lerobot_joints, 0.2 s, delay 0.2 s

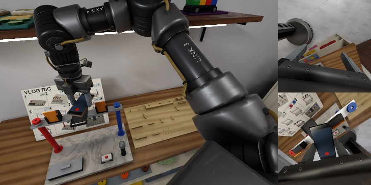R joints 123 11 -114 90 -71 31 34, 552 -102 334, 3 2 -100, -71 -70 -4, 57. L joints 144 64 -130 136 -82 22 92, 355 412 295, 0 0 -100, 89 46 0, 110. Torso joints 731. Base. Head -38 38. Camera 118 -53 680, 61 -49 -62, -62 -78 0
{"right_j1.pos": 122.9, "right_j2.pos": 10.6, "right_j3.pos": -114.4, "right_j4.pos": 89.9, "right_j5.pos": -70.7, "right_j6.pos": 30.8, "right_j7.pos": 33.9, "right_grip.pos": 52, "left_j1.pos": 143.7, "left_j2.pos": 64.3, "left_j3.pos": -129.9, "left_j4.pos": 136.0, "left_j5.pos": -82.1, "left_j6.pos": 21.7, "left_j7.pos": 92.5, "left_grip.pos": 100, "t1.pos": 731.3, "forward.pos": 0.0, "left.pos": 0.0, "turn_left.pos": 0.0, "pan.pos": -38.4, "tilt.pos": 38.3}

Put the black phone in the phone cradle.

{"right_j1.pos": 117.4, "right_j2.pos": 2.6, "right_j3.pos": -124.3, "right_j4.pos": 77.6, "right_j5.pos": -63.4, "right_j6.pos": 33.6, "right_j7.pos": 6.5, "right_grip.pos": 47, "left_j1.pos": 143.7, "left_j2.pos": 64.3, "left_j3.pos": -129.9, "left_j4.pos": 136.2, "left_j5.pos": -82.1, "left_j6.pos": 21.8, "left_j7.pos": 92.6, "left_grip.pos": 100, "t1.pos": 731.7, "forward.pos": 0.0, "left.pos": 0.0, "turn_left.pos": 0.0, "pan.pos": -38.4, "tilt.pos": 38.3}
